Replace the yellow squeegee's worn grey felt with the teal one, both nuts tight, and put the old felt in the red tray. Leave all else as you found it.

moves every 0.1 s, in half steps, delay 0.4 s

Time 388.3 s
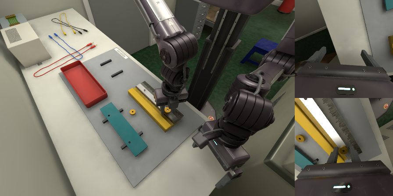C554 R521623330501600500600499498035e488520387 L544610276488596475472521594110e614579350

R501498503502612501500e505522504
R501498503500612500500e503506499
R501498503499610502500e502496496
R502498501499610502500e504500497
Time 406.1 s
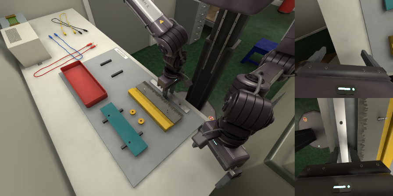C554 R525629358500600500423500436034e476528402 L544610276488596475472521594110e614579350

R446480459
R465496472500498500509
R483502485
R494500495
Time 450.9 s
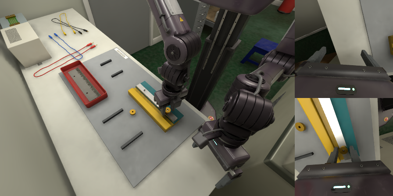C554 R522623330500600500579500561035e494505381 L544610276488596475472521594110e614579350

R501500503500500500500
hold
hold
hold
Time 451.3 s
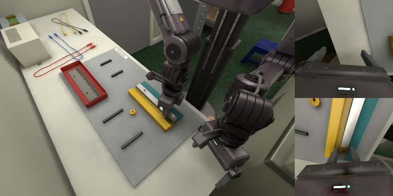C554 R522623330500600500549501587035e494504380 L544610276488596475472521594110e614579350

R500500504500508500500
R500500504500548500500
R500500504500590500500
R500500504500608500500
R501500503501612498500
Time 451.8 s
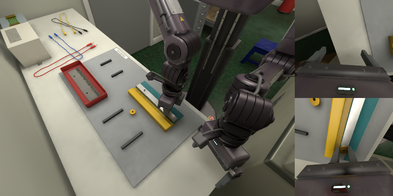C554 R522623330500600499550501587023e494504380 L544610276488596475472521594110e614579350

R501502503499612497500
R501502503498612499500
R501502503498612499500
R501502503499612497500
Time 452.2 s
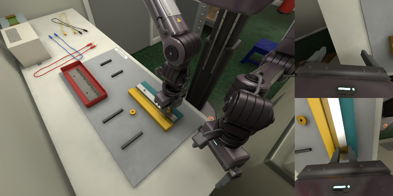C554 R522623330500600500593501537023e490512383 L544610276488596475472521594110e614579350

R501502503499610497500
R501502503498610499500
R501502503498612499500
R501502503499612497500e500526509
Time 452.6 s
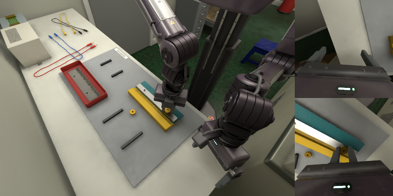C554 R522623330499600500589500454023e488520387 L544610276488596475472521594110e614579350

R501502503499612497500
R501502503498612499500e503514504
R501502503500612500500e502502501
R501502503498612499500e503506499
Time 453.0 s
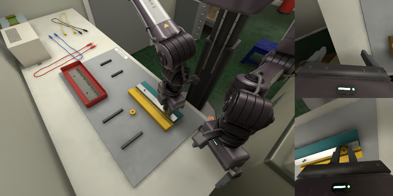C554 R521623330499600500524500403023e487527389 L544610276488596475472521594110e614579350

R501502503498612499500e503506499
R501502503498610499500e501500498
R501502503498610499500e501500498
R499502502498612499500e501498498
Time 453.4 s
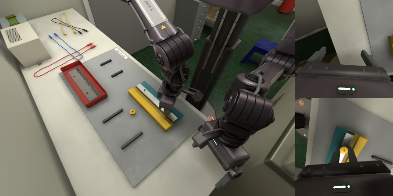C554 R522623330500600500441500419023e487529390 L544610276488596475472521594110e614579350

R499502502498612499500e502504501
R499502502498604499512
R499502502498564499500
R499502502498522499500
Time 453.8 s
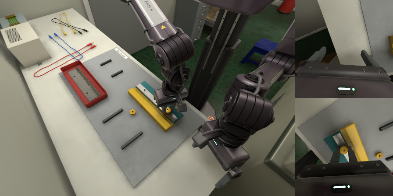C554 R522623330500600500400500491023e487529390 L544610276488596475472521594110e614579350

hold
hold
hold
R501498503500490500500
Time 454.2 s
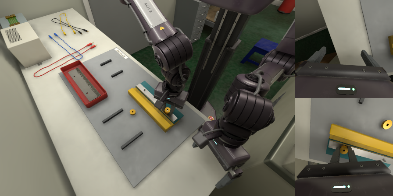C554 R522623330500600500413500549023e488531391 L544610276488596475472521594110e614579350

R501496503500452500500
R501496503500412500500
R502496501500394500500e501466485
R502498501500390500500
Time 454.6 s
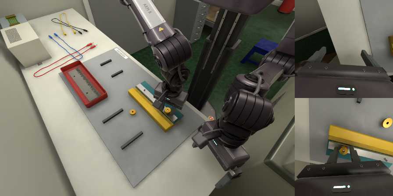C554 R521624330500600500413500549035e487531391 L544610276488596475472521594110e614579350

R501498503500390500500
R500498504500390500500
R499498502499390502500e508466484
R499498502499390502500
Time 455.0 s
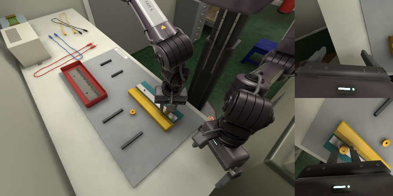C554 R522623330500600500401500485035e487525389 L544610276488596475472521594110e614579350

R501498503500390500500
R501498503500390500500e512464484
R501498503500390500500
R501498503500390500500
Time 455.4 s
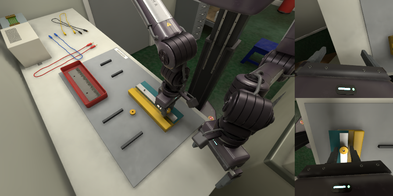C554 R521623330500600500446499416035e488518386 L544609276488596475472521594110e614579349

R501498503500390500500
R499498502500390500500
R499498502500390500500
R498498504497390501500e506492496 Le493498497
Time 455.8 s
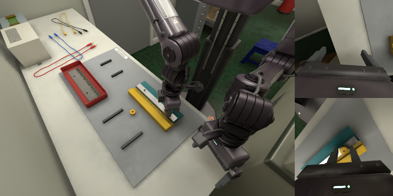C554 R522623330500600500527500404035e491510383 L544610276488596475472521594110e614579350

R501498503498392499500e497502501
R500500504500392500500e501502498
R499500502499390502500e504502497
R501500503500390500500e501504498
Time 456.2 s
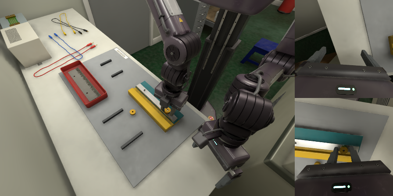C554 R521623330500600500590500457035e494505380 L544610276488596475472521594110e614579349

R501498503500390500500e500504500
R499498502500390500500e498506499
R500498504500390500500e503504499 Le495498497
R501498503499390502500e502498496
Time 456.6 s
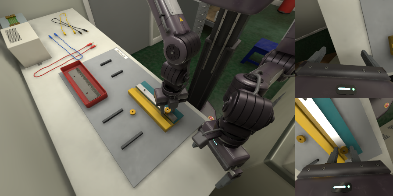C554 R521624330500600500592500538035e494505380 L544610276488596475472521594110e614579349

R501498503499390502500e504496495
R501498503500398500465
R499498502500436500500
R499498502500478500500
